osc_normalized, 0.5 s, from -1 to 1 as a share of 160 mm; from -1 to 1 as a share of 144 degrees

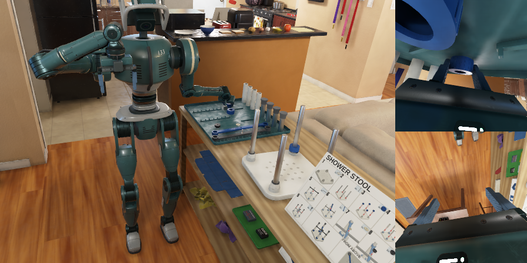R 377 -178 478, 0 0 -100, 0 100 0, 110. L -301 667 22, -53 47 -71, -66 -75 0, 51. Base. Camera 1525 -317 909, -81 33 -48, 36 93 4

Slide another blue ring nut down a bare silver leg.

[0.000, 0.000, 0.000, 0.000, 0.000, 0.000, -1.00, 0.123, 0.068, 0.418, 0.000, 0.001, -0.033, 0.26, 0.000, 0.000, 0.000]
